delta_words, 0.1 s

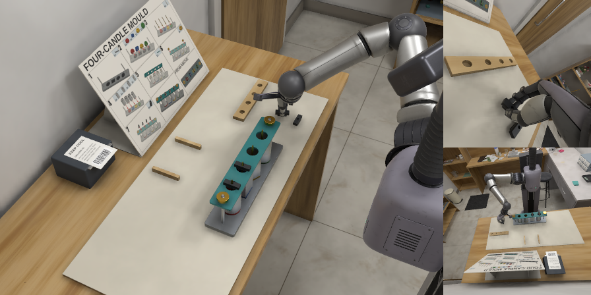R 176 1019 1125, 0 100 0, 13 0 99, 9, tips 13 28 104, 20 49 106, 6 49 105, -8 34 52. Base. Camera 1063, 0 72 69, 100 0 0

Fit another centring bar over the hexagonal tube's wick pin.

R left 15 up 49 near 34 cw 3 close 9t501510497i499494498m500494498r500500498 B500500500
